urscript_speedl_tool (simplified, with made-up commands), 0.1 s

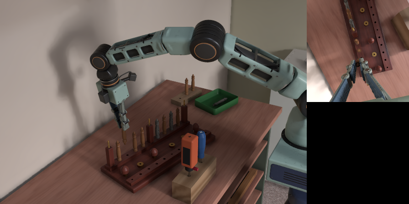R -141 769 1245, 14 98 13, 70 0 -71, 13. Base. Camera 938, -2 48 88, 100 4 0

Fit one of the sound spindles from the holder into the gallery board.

speedl(in_tool([-0.023, 0.030, 0.080, 0.00, 0.00, 0.00]), a=5)
rq_move(243)
set_base([0.000, 0.000, 0.00])
